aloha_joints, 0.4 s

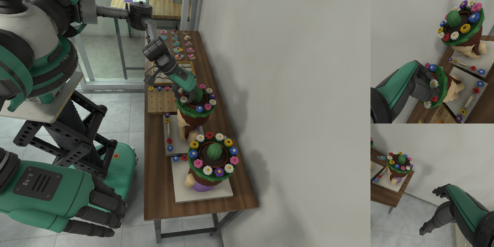R joints 2 71 47 114 79 -103 10, 367 -462 454, 0 0 -100, 100 0 0, 96, tips 15 -12 123, 21 106 124, 4 106 125, -13 107 122, -28 104 102. L joints 85 22 -80 98 47 -88 56, 523 -7 289, 4 19 -98, -97 24 0, 12, tips 16 -28 124, 16 -65 126, 7 -45 63, -10 -42 56, -22 -42 51. Torso joints 315. Base. Camera 510 -557 814, 4 63 -77, 99 6 10
[1.486, 0.384, -1.398, 1.719, 0.813, -1.528, 0.979, 0.12, 0.016, -0.028, 0.124, 0.016, -0.065, 0.126, 0.007, -0.045, 0.063, -0.010, -0.042, 0.056, -0.022, -0.042, 0.051, 0.042, 1.243, 0.817, 1.991, 1.385, -1.790, 0.177, 1.00, 0.015, -0.012, 0.123, 0.021, 0.106, 0.124, 0.004, 0.106, 0.125, -0.013, 0.107, 0.122, -0.028, 0.104, 0.102, 0.315, 0.000, 0.000, 0.000]

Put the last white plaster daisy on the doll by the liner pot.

[1.470, 0.385, -1.408, 1.720, 0.795, -1.517, 0.987, 0.00, 0.017, -0.041, 0.120, 0.017, -0.052, 0.121, 0.007, -0.045, 0.063, -0.010, -0.041, 0.057, -0.022, -0.042, 0.050, 0.042, 1.243, 0.817, 1.990, 1.385, -1.790, 0.177, 1.00, 0.015, -0.012, 0.123, 0.021, 0.106, 0.124, 0.004, 0.106, 0.125, -0.013, 0.107, 0.122, -0.028, 0.104, 0.102, 0.315, 0.000, 0.000, 0.000]
